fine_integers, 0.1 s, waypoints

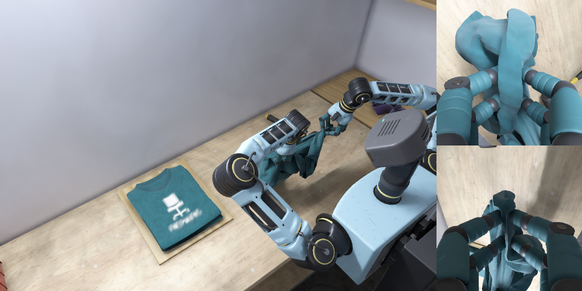R 420 -218 1169, 30 12 -95, -95 -8 -31, 1, tips 18 -11 129, 19 6 128, -19 8 128, -19 -9 129. L 436 22 1158, 31 -4 -95, 86 -41 30, 1, tips 18 11 128, 19 -6 128, -19 -8 128, -19 10 129. Base. Camera -153 632 2049, 61 -37 -71, -56 -83 -5
42025,-21767,116858,-21020,19068,-2059,88,1784,-1073,12917,1857,636,12766,-1857,751,12809,-1857,-855,12884,43625,2243,115806,24557,15770,3584,88,1792,1102,12845,1857,-606,12771,-1857,-768,12819,-1857,982,12897,0,0,0

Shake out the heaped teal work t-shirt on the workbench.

44239,-20731,124682,-19850,18980,-4228,0,1859,849,11902,1857,-1906,11091,-1857,-1902,11047,-1857,1948,11078,44876,7258,123932,21526,17610,4978,0,1868,-718,11921,1857,1913,11151,-1857,1905,11111,-1857,-1904,11086,-51,80,0
